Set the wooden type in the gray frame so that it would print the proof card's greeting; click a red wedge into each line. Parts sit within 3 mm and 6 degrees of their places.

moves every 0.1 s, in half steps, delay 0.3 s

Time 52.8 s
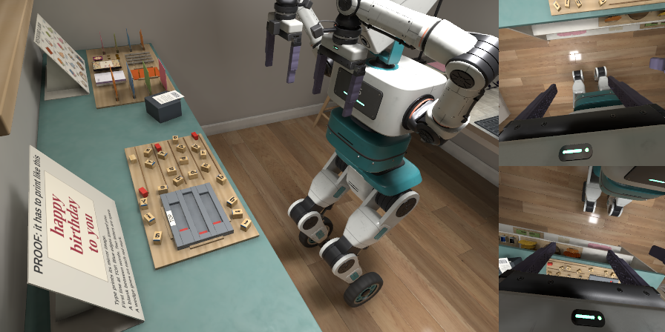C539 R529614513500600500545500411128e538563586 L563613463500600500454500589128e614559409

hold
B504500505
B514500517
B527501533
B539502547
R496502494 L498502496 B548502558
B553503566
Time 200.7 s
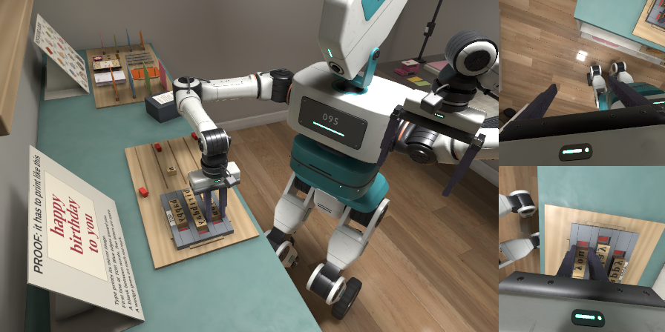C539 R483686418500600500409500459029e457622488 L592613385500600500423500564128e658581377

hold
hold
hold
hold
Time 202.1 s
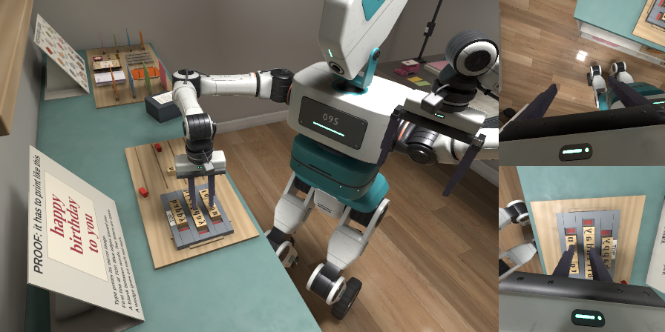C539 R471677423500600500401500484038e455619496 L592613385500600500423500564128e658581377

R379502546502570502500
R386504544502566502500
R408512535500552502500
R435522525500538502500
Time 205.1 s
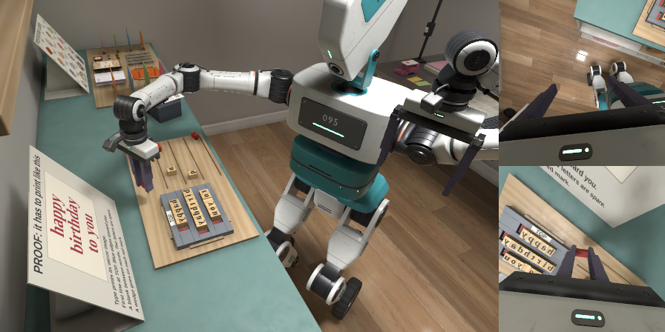C539 R431675435500600500415500553029e454618506 L592613385500600500423500564128e657581377

R580500426498430500500e515492437
R576500430498434500500e519496435
R561510445500448498500
R542512462500462500500
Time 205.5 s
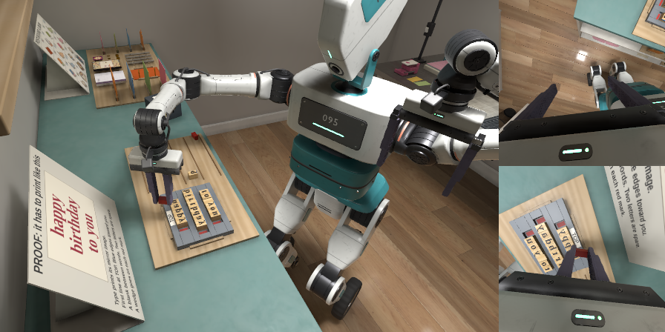C539 R448675419500600501400500503029e456617493 L592613385500600500423500564128e657581377

R521510481498480500500
R508510494
R500510498500498498500
R498512500
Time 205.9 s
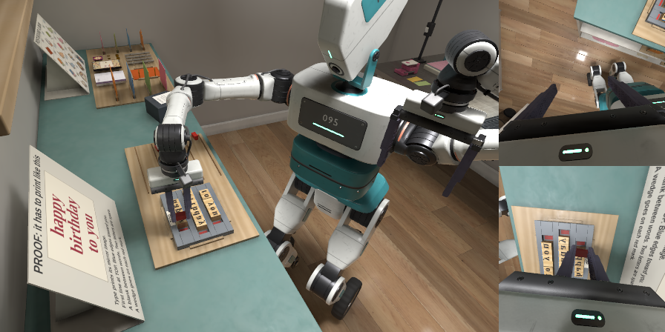C539 R461676407500600501407500463029e460617481 L592613385500600500423500564128e657581377

R500508500500500500500
hold
hold
hold
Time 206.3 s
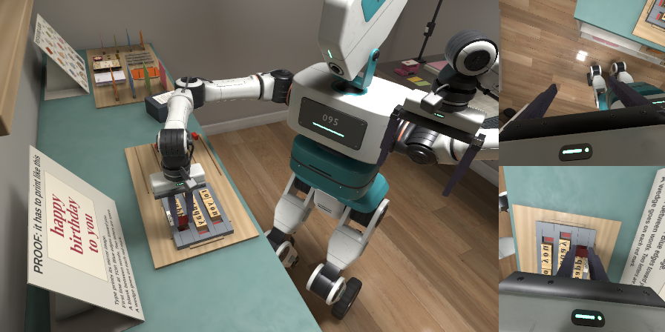C539 R462678406501600500409501459029e460618480 L592613385500600500423500564128e657581377

R500510500
R500520500500502500500
R500524502
R500520502
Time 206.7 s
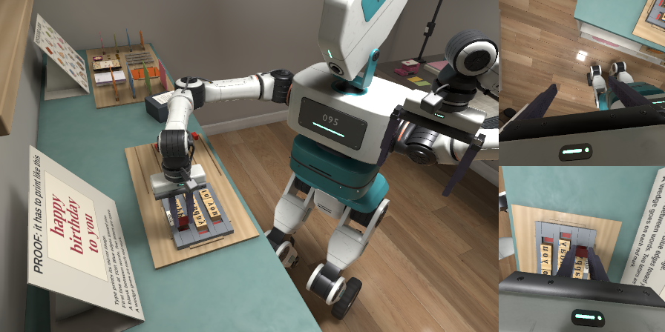C539 R462679406500600500409500459029e460619480 L592613385500600500423500564128e657581377

R500518500
R500518498
R500518500
R500520500
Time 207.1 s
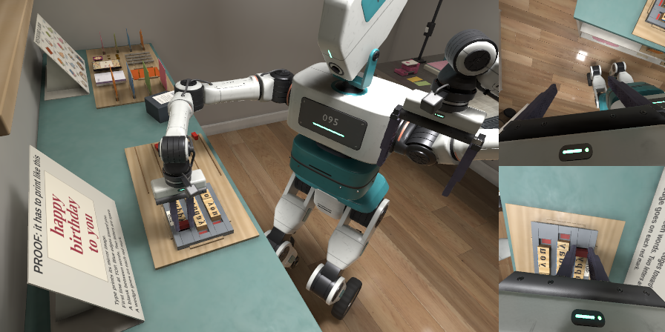C539 R462683406500600500408500460029e460621481 L592613385500600500423500564128e657581377

R500522500
R500526500
hold
hold
